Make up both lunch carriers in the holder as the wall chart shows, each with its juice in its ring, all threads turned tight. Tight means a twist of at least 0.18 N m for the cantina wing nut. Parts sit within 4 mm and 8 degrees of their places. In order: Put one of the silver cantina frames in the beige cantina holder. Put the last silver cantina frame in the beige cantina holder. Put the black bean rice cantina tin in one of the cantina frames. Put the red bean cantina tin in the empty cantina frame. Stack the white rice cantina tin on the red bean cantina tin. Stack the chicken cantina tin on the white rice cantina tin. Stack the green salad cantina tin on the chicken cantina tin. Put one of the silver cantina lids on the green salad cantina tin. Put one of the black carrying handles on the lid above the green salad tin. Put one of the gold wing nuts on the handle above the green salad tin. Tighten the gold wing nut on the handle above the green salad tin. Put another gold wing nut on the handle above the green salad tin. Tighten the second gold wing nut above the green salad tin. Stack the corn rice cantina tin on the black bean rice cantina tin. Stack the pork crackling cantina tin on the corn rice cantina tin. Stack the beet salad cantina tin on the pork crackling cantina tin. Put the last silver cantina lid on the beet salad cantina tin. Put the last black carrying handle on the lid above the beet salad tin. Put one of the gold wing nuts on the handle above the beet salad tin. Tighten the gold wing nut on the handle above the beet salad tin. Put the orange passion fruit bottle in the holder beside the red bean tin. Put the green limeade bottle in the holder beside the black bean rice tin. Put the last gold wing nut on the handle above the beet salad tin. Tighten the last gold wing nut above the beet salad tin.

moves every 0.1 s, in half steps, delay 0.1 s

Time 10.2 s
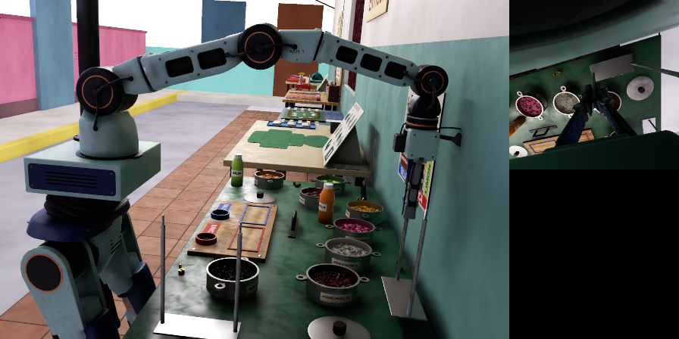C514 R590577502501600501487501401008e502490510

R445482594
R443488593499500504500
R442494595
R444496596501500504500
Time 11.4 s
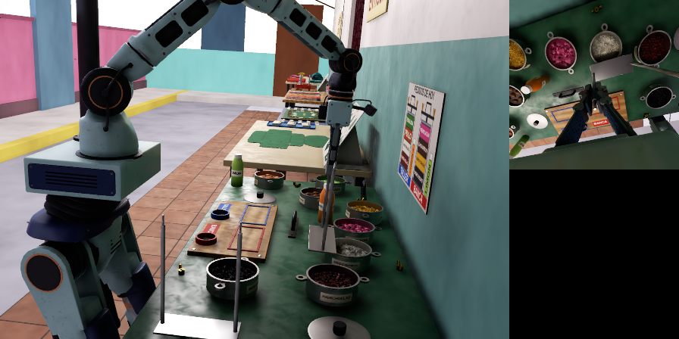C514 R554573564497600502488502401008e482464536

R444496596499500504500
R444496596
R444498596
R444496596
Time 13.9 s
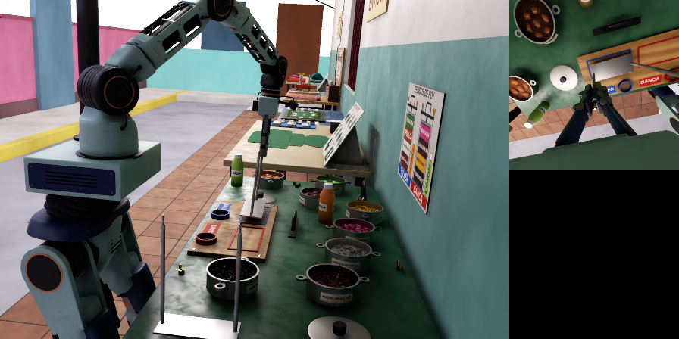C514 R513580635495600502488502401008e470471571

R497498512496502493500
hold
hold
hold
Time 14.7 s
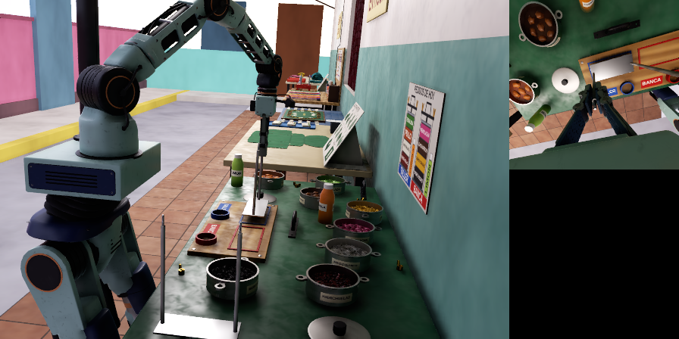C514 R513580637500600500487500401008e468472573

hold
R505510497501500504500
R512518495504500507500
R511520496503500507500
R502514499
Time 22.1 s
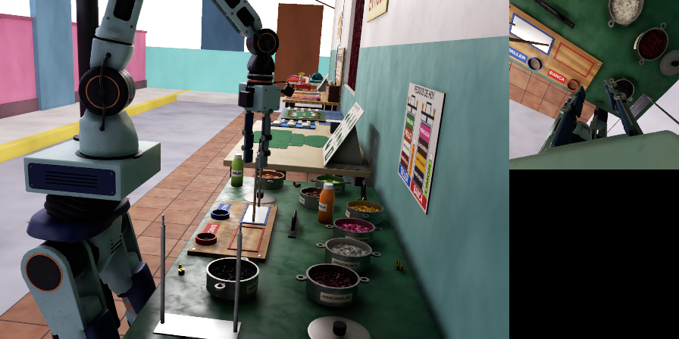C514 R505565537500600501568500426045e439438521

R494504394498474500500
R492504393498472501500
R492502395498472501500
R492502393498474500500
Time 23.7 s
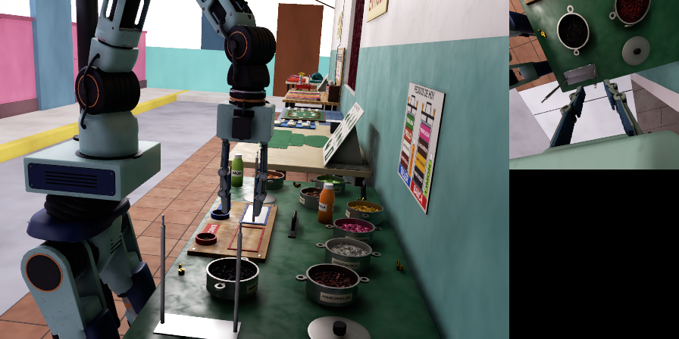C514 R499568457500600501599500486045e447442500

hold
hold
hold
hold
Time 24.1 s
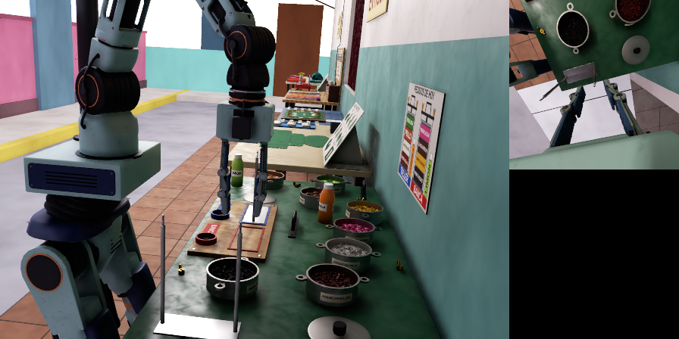C514 R499567457500600500599500486045e447442500

hold
R500522500500498500500
R500546498500496500500
R499566498
R500574500
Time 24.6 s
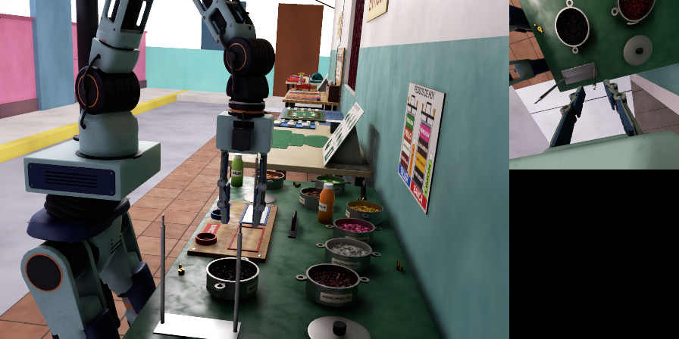C514 R499576456500600500599500488045e451445496

R500568502
R500556502
R498540500
R500526500
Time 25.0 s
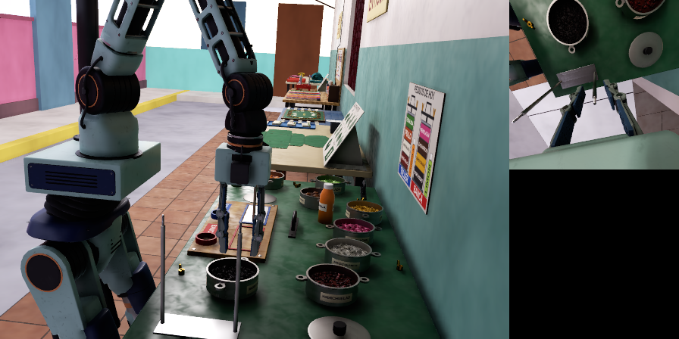C514 R499589456500600500599500488045e458450491

R500512500
hold
hold
R500500500500500500460
R500500500500500500460
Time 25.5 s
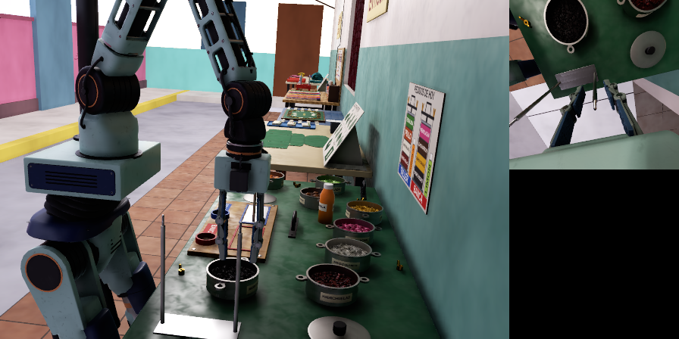C514 R499590456500600500599500488044e459450490

R500500500500500500460
R500500500500500500465
hold
hold
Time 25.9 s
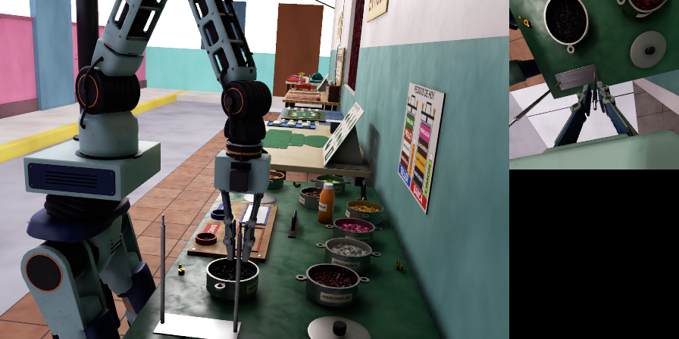C514 R499591457500600500599500488008e459450490

hold
hold
hold
hold
R500474500500500502500
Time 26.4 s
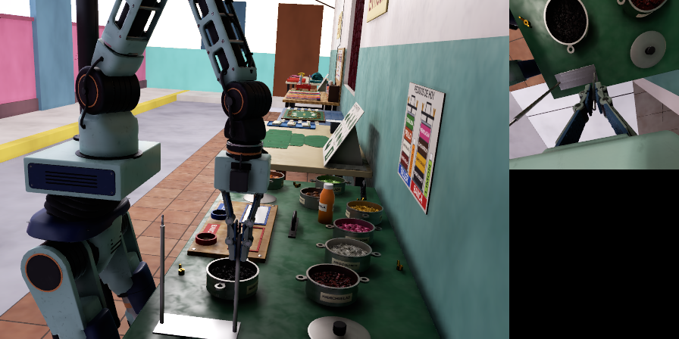C514 R499591457500600500599500488008e459450490

R501450502
R501436515500508502500
R501436531500516502500
R502452552499524504500
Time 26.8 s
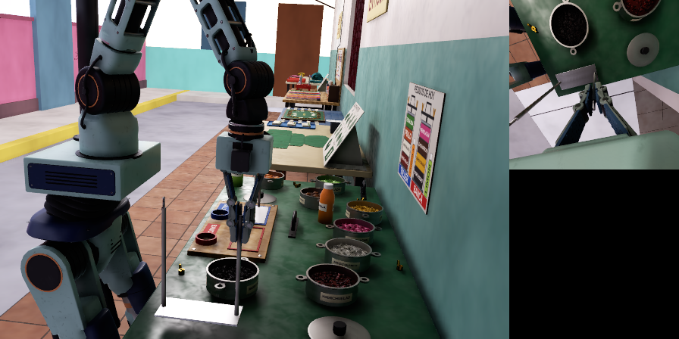C514 R499577461499600500598501480008e452445497

R502472568499530504500
R503484575499536504500
R503488575499536504500
R505492575499536504500
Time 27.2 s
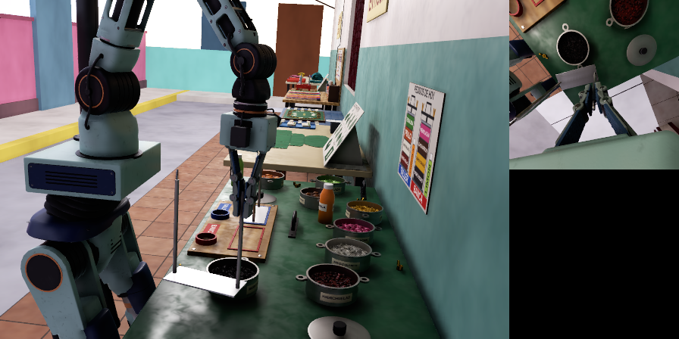C514 R500574475498600499591502458008e448442507

R505496575499536504500
R504498577500536502500
R502500577501536502500
R502498577501536502500
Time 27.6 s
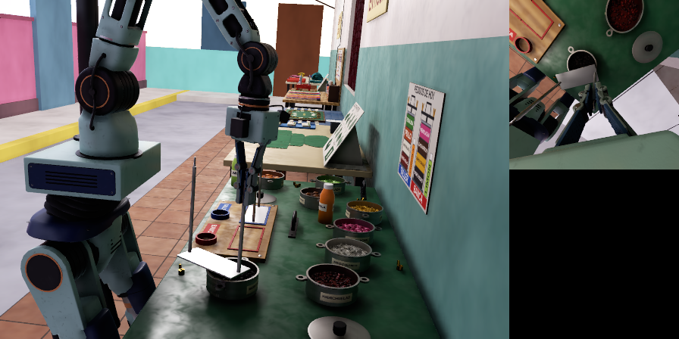C514 R501574494496600499573502432008e446440513

R502498577499536504500
R505498575499536504500
R505498575499536504500
R503500575500536502500
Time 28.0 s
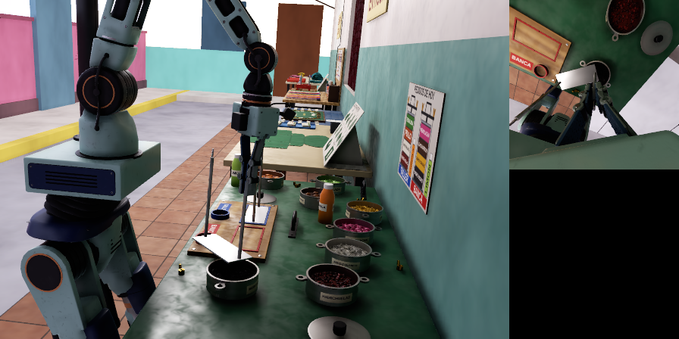C514 R502573509495600499555502416008e446440518

R503502575500536502500
R503502575500538502500
R505506575500538502500
R504510577500536502500
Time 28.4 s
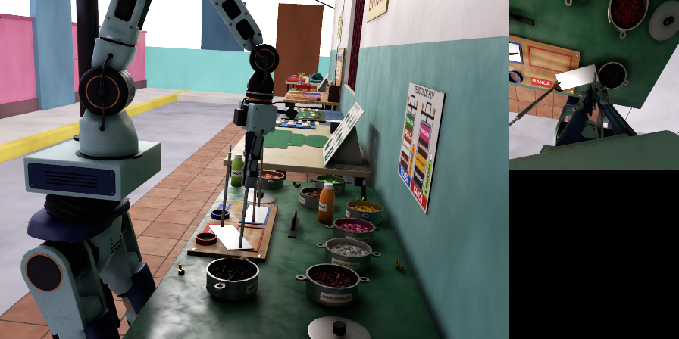C514 R502575525494600498529500404008e448440523

R505512575500536500500
R503514575500536500500
R503516575500536500500
R505514567500532500500
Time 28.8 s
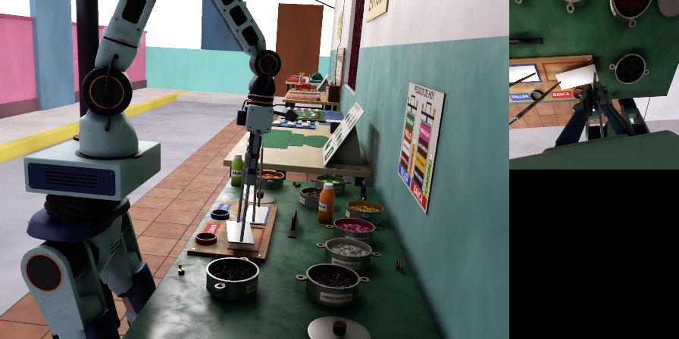C514 R503578542493600498502498400008e452442529

R504512554500526500500
R501510537502518500500
R501504523502510500500
R500500510
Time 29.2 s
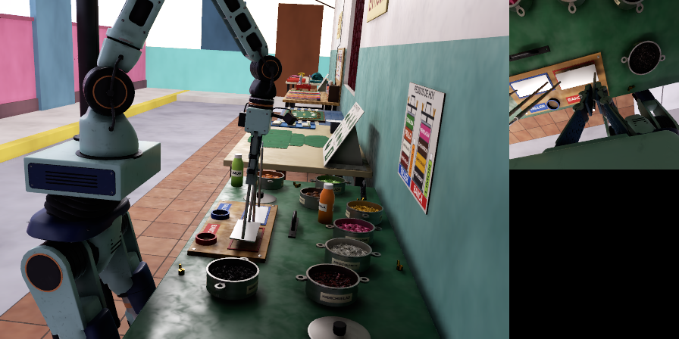C514 R504580551493600499488498401008e455444533

hold
hold
hold
R500500500502500500500
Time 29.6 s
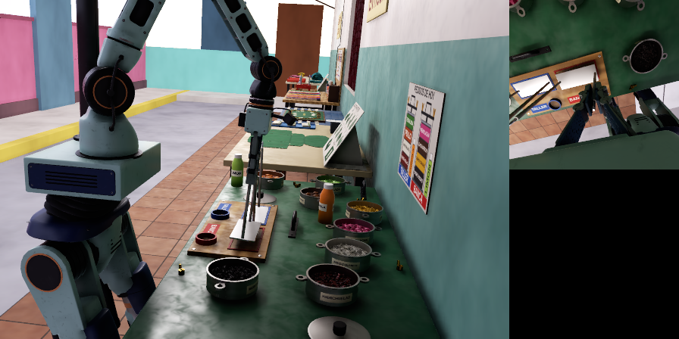C514 R504580551493600499488498401008e455444533

hold
R500498500
hold
hold
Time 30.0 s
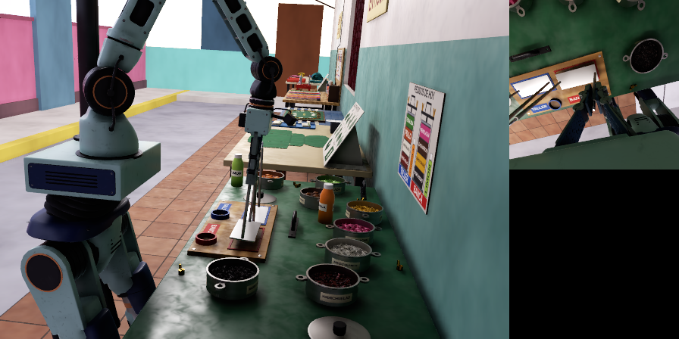C514 R504580551493600499487498401008e455444533

hold
R502508499
R505518497
R504518499
R502514500
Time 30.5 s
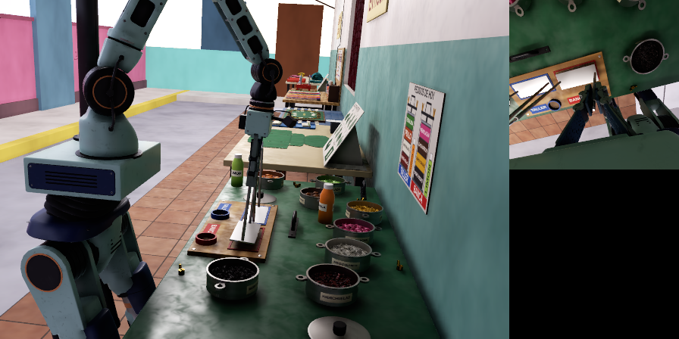C514 R505583551493600499488498401008e458446534

R500508502
R500504502
R499502504
hold
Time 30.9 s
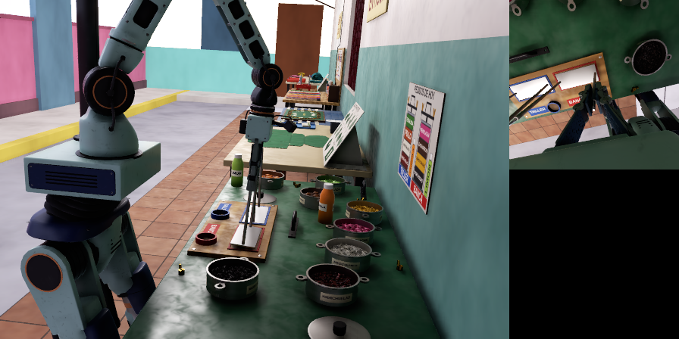C514 R505585551493600499487498401008e459446535

R500502500504500499500
R499506494506500499500
R498506491506500499500
R498506491506500499500
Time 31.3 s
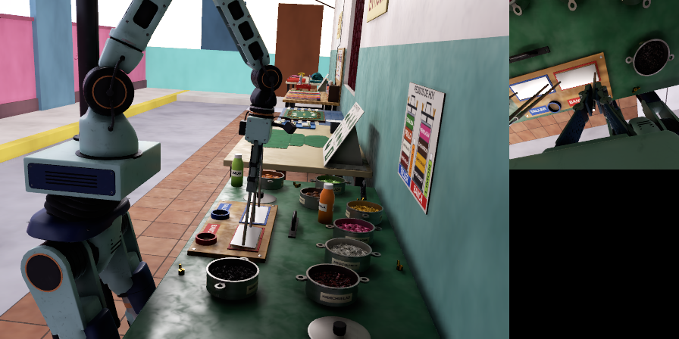C514 R504586550494600502488501401008e459446533

R499504496
R500502498
hold
hold
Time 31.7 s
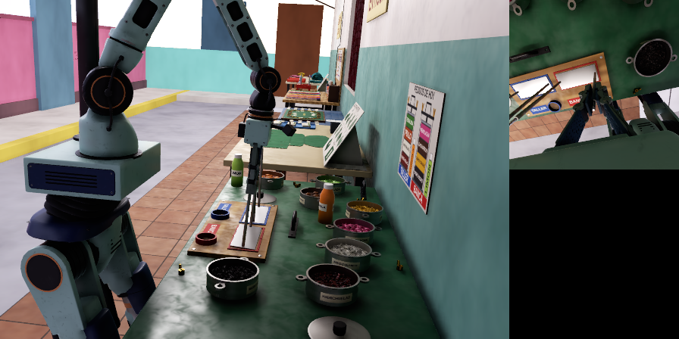C514 R504587550494600503488503401008e460446532

R500498498
R502496499
R504496499
R504496499
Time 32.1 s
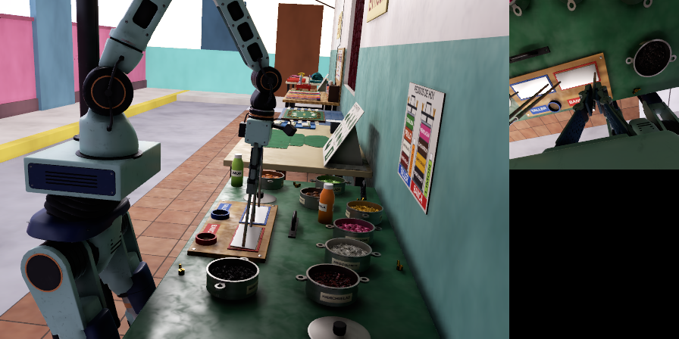C514 R505586550494600503488502401008e459446532

R498498500501500496500
R489500502500500492500
R483502502500500490500
R483504502500500490500
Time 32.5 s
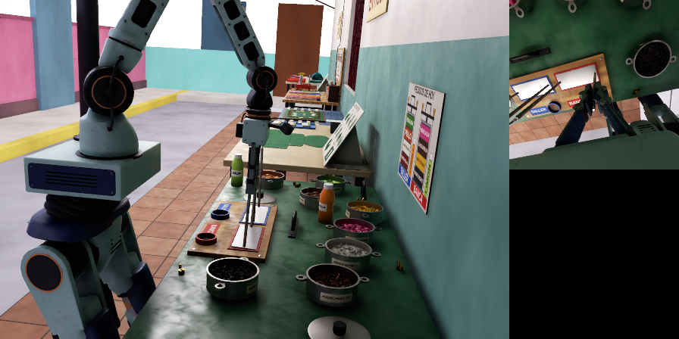C514 R503587550500600503488503401008e456445532

R489504502
hold
hold
hold
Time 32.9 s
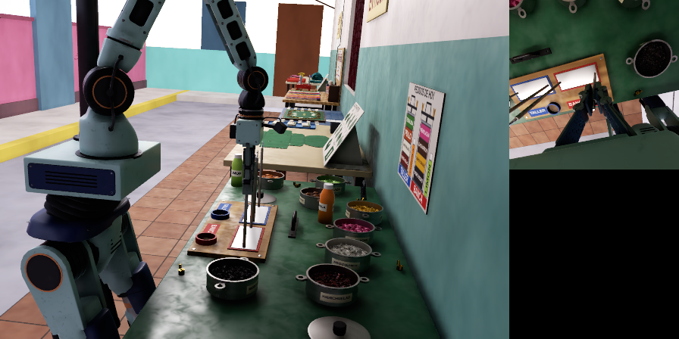C514 R502587550501600502488502401008e455444533

R498502500500500500522
hold
hold
hold
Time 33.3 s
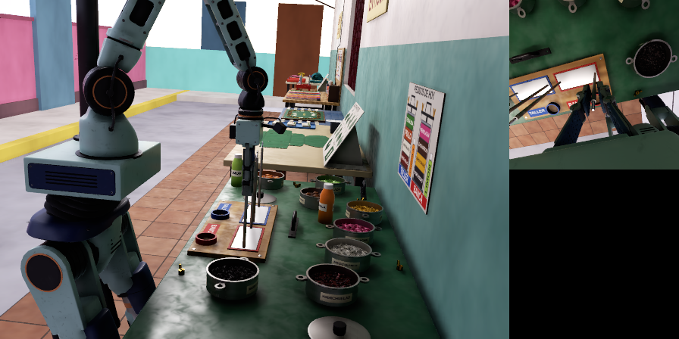C514 R502587550502600502488502401029e455444533

hold
hold
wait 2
R500476500
R500452500498500501500
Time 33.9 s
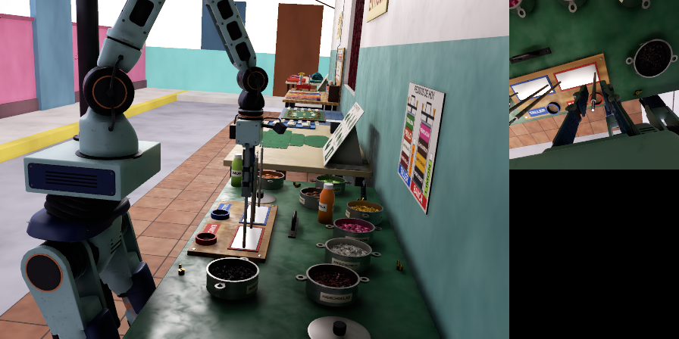C514 R502587550501600502488502401030e453443532

R500432500
R502424500498500501500
R502426500
R500436500498500501500
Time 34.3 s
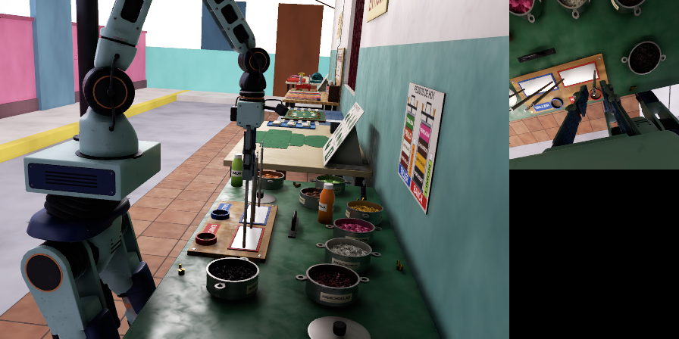C514 R502572550501600501488501401030e442439528

R500454500
R502470500
R502486500
hold
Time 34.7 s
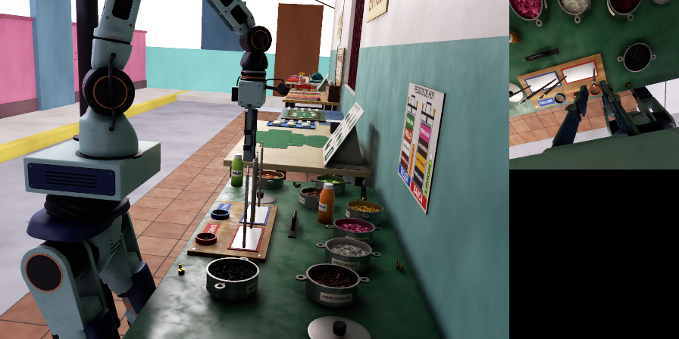C514 R502563550501600500488500401030e437438526

hold
hold
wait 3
R496500474500492500500
R493500445500482500540
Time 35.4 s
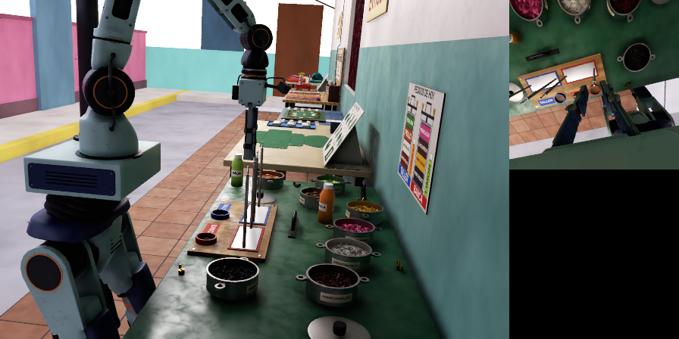C514 R502563549500600500489500401030e436438526

R489510415502472500540
R490526403500468500540
R490550405500468502540
R489568417500472502540
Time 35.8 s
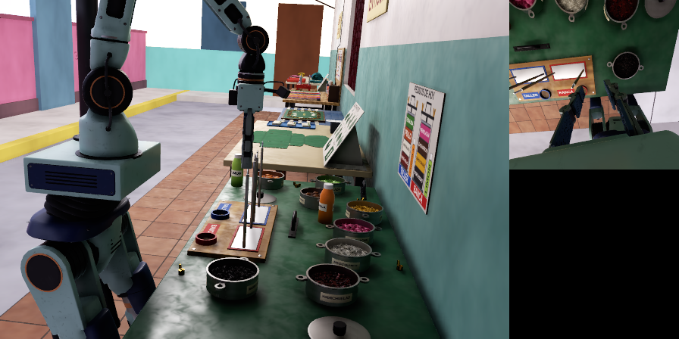C514 R500567531500600501510501400061e437438522

R489580425498474500540
R490586432499476498540
R492590438498480500540
R494596441498480500528
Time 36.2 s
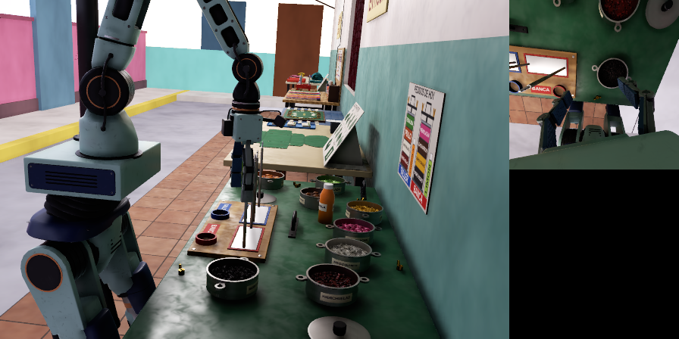C514 R497585515500600501528501404118e453442520

R495596445498482500500
R492594449499484498500
R495588462500486498500
R497578477500492498500
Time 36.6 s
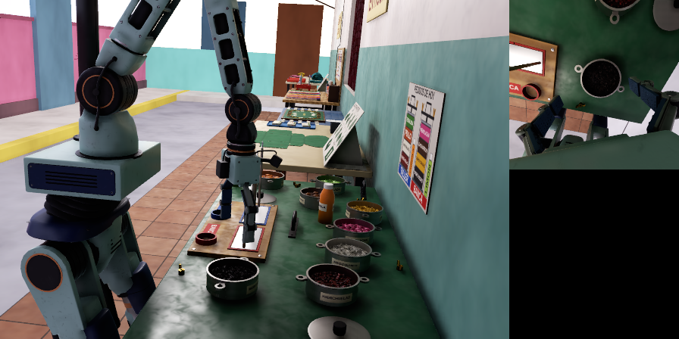C514 R496606503499600500540501409138e473454509

R498556489498496500500
R499532498
R500514500
hold
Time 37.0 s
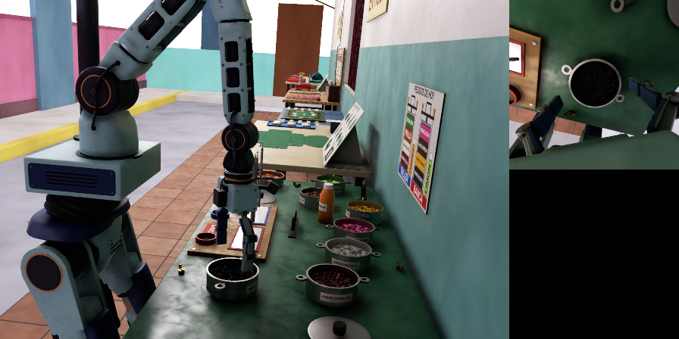C514 R495616501499600500543500410138e480461506

hold
hold
hold
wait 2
R500518500
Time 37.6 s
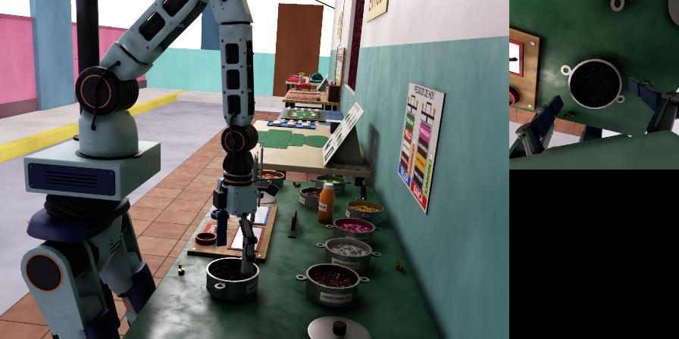C514 R496616501500600500543500410138e480460506

R499536498
R499544498
R500538500
R500530500500500498500
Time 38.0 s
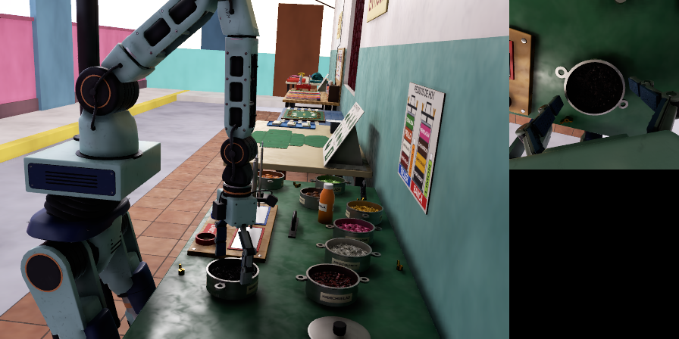C514 R496625501499600500543500410138e487468504

R500520500
R500510500
hold
hold
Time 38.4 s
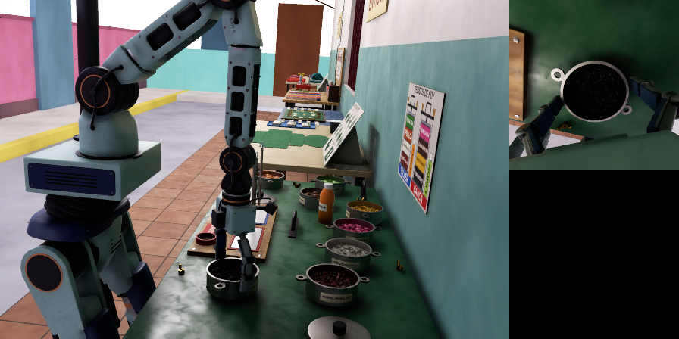C514 R496628501500600500543500410138e489470503

R500500500500500500460
R500500500500500500460
R500500500500500500460
R500500500500500500460
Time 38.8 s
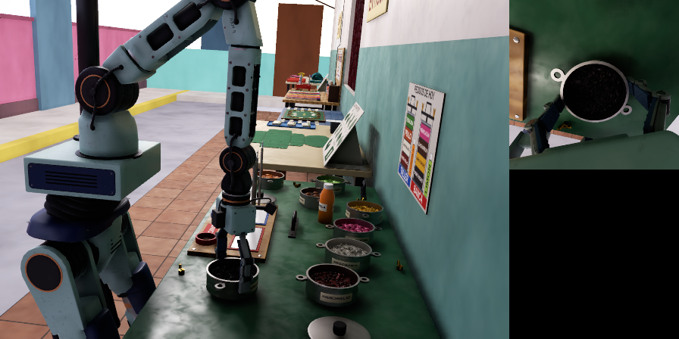C514 R496628501500600500543500410123e489470503

R500500500500500500490
R500500500500500500490
R500500500500500500490
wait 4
R500474500
R500446502
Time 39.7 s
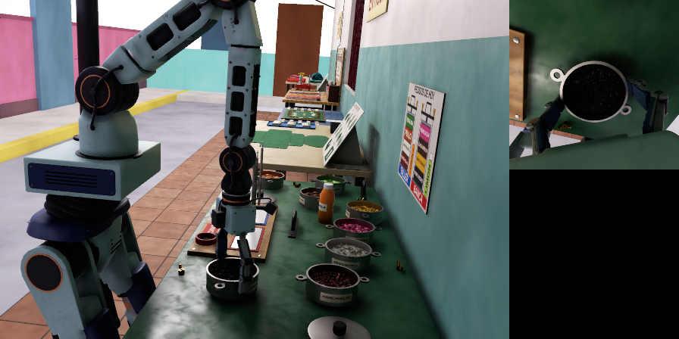C514 R496627501500600500543500410123e487468503

R500422508
R503410515500498500500
R504402528e417428556
R505398538500496502500
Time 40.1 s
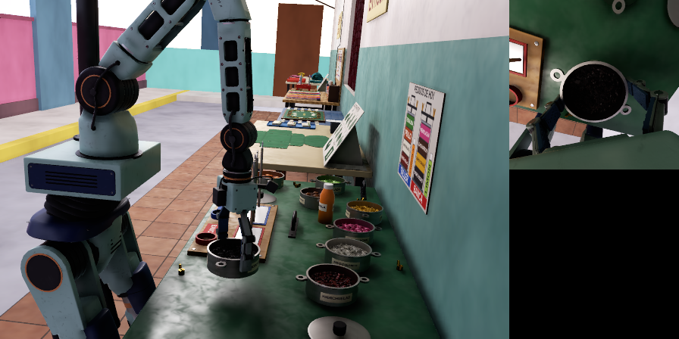C514 R496607504500600500544500410123e472453511

R506398545500496502500
R508398545500496500500
R507400547500496500500
R509400549500494500500
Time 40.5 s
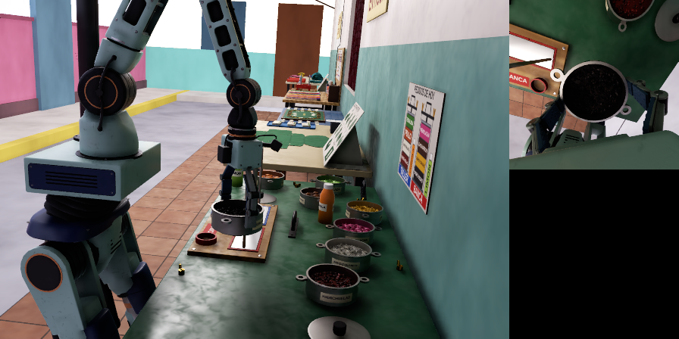C514 R497587513500600500546500411123e450441521

R509404556500494500500
R508410560500494500500
R510418568502494500500
R512428579502494500500
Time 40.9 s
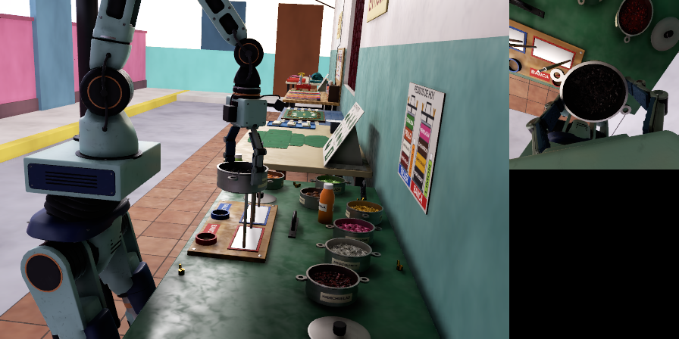C514 R499565527500600500551500414123e433437521

R513456593500492500500
R514486604500490500500
R515508608502490500500
R514516606502490500500
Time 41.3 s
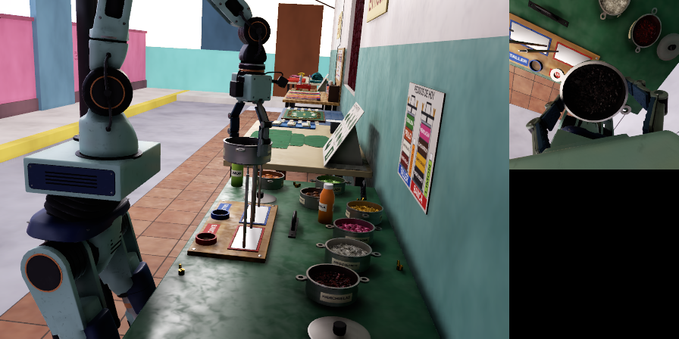C514 R501560546500600499555499417123e436438525

R512512595502492500500
R511504583502492499500
R507500557502494499500
R504498534
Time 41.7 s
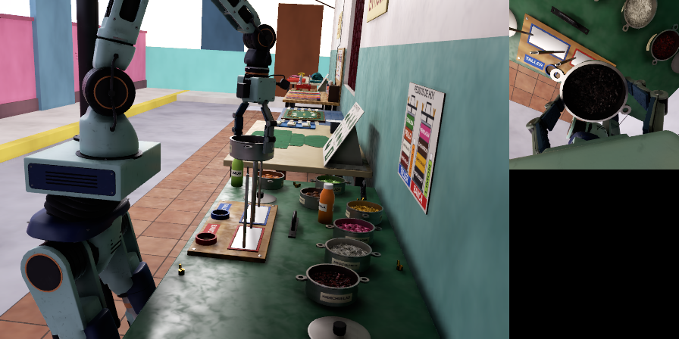C514 R503562566500600499561500420123e443440531

R503498515
hold
hold
hold
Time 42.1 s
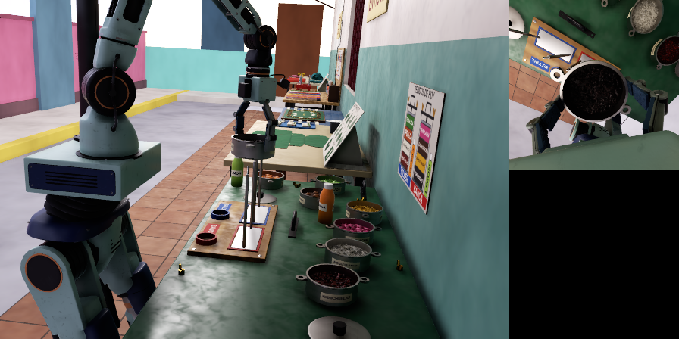C514 R504562569500600500561500421123e444440532

hold
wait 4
R498510500
R496526499
R496542499
